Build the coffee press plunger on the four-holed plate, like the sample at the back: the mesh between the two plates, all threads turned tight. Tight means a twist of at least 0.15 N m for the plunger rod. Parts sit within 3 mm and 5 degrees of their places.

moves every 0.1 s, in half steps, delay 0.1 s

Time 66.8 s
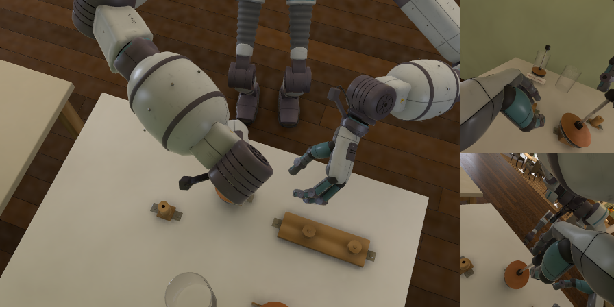C566 R492739355502600500488500599030t521533653i534583655m509584654e436678416 L532765351426566486482500598036t521471653i530414654m506414654e661776435

R500498503499392504500e538444520
R500500500499388504500
R500498500499386501500e483468525
R499500501499386501500
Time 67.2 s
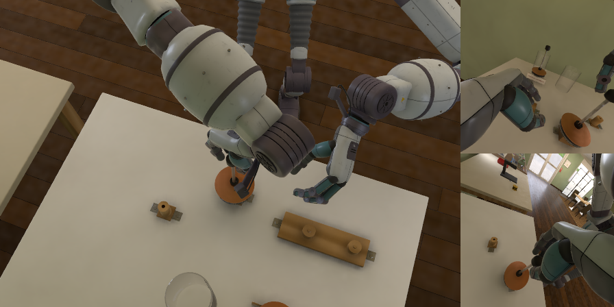C566 R493739356501600500419500558031t521532653i533584655m509584654e442664421 L532765352426566486482500598036t521471653i530414654m506414654e661776435

R500496503499386501500e447472539
R500500503499386501500e428492535
R500498500497386500500
R500502500499386499500e392528535
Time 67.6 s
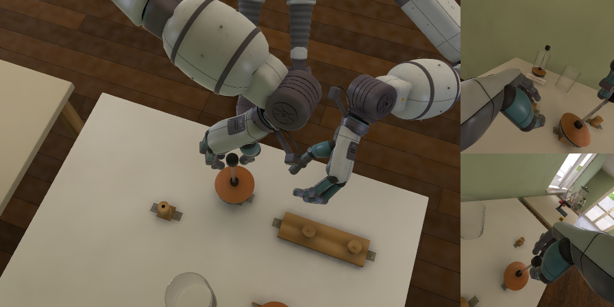C566 R493738356500600501400500492031t521532653i533584655m509584654e434662427 L532764352426566486482500598036t521471653i530414654m506414654e661776435

R500500503500386497500e374566527
R499502504500388497500e365602522
R496502502498390496500e371608530
R496500499498392496500
